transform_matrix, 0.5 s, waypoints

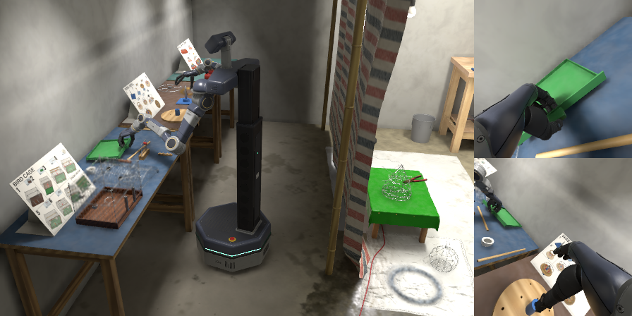R 522 -319 259, 31 28 -91, 67 61 42, 96, tips 15 -12 123, 21 106 124, 4 106 125, -13 107 122, -28 104 102. L 583 310 56, 14 5 -99, -95 -27 -15, 22, tips 17 -28 124, 21 -66 126, 4 -65 125, -13 -64 122, -28 -61 109. Base. Camera -1013 2199 1185, 36 -81 -46, -91 -40 -1
right matrix: -0.671 0.673 0.312 0.522 0.742 0.608 0.283 -0.319 0.001 0.421 -0.907 0.259; gripper: 0.096; thumb: 0.015 -0.012 0.123; index: 0.021 0.106 0.124; middle: 0.004 0.106 0.125; ring: -0.013 0.107 0.122; little: -0.028 0.104 0.102
left matrix: 0.279 -0.950 0.138 0.583 -0.960 -0.275 0.046 0.310 -0.006 -0.146 -0.989 0.056; gripper: 0.022; thumb: 0.017 -0.028 0.124; index: 0.021 -0.066 0.126; middle: 0.004 -0.065 0.125; ring: -0.013 -0.064 0.122; little: -0.028 -0.061 0.109
base: 0.000 0.000 0.000

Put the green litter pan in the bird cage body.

left matrix: 0.278 -0.950 0.143 0.582 -0.961 -0.274 0.048 0.309 -0.006 -0.151 -0.988 0.071; gripper: 0.007; thumb: 0.017 -0.055 0.114; index: 0.020 -0.047 0.120; middle: 0.004 -0.059 0.123; ring: -0.012 -0.058 0.121
